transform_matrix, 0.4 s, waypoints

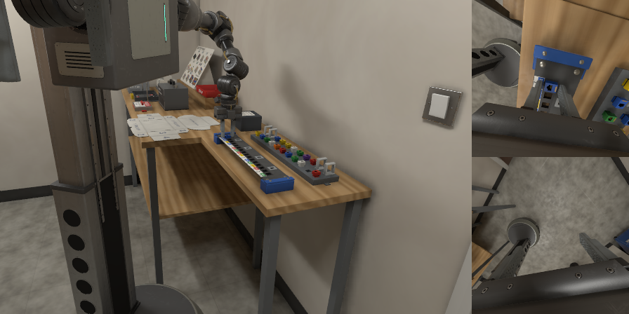R 329 -560 447, 0 0 -100, 0 -100 0, 110. L 221 465 53, 0 0 -100, 82 57 0, 32. Base. Camera 558 -823 479, -21 91 -37, 97 24 3
right matrix: 1.000 0.000 0.000 0.329 0.000 -1.000 0.000 -0.560 0.000 0.000 -1.000 0.447; gripper: 0.110
left matrix: -0.575 0.818 0.002 0.221 0.818 0.575 -0.001 0.465 -0.002 0.001 -1.000 0.053; gripper: 0.032
base: 0.000 0.000 0.000

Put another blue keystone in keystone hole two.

left matrix: -0.403 0.915 0.003 0.238 0.915 0.403 -0.003 0.476 -0.004 0.002 -1.000 0.075
base: 0.001 0.000 0.000
